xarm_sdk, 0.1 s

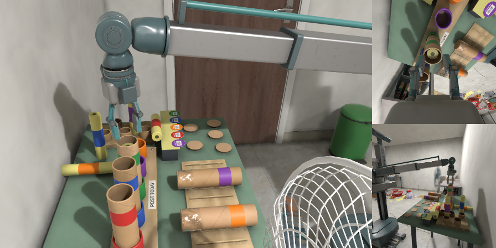R 1007 109 224, 0 -2 -100, -88 -48 1, 43. Base. Camera 923 722 599, -8 -85 -51, -100 9 0
arm.set_servo_cartesian([1007.5, 109.4, 224.0, 179.3, -1.2, -61.3])
arm.set_gripper_position(377)
base.move(0.0, 0.0, 0.0)

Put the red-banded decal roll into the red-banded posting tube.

arm.set_servo_cartesian([993.7, 62.9, 237.0, 175.9, -8.5, -66.1])
arm.set_gripper_position(403)
base.move(-0.2, 0.0, 0.0)
